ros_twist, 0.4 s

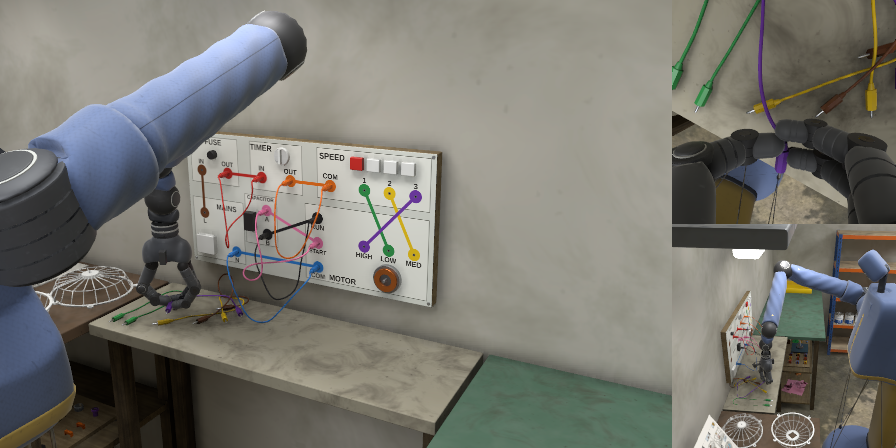R 670 133 878, 1 1 -100, 52 -85 0, 0, tips 0 -11 156, 15 1 158, -15 13 160. Base. Camera -398 -933 1526, 83 48 -29, 50 -87 -1

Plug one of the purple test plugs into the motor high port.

twist: {linear: {x: 0.059, y: 0.129, z: 0.179}, angular: {x: 0.00, y: 0.02, z: -0.88}}
gripper: {position: 0.000}
thumb: {thumb_x: 0.000, thumb_y: 0.006, thumb_z: 0.000}
index: {index_x: 0.000, index_y: -0.002, index_z: 0.000}
middle: {middle_x: 0.000, middle_y: -0.002, middle_z: 0.000}
cmd_vel: {linear: {x: 0.000, y: 0.000}, angular: {z: 0.000}}
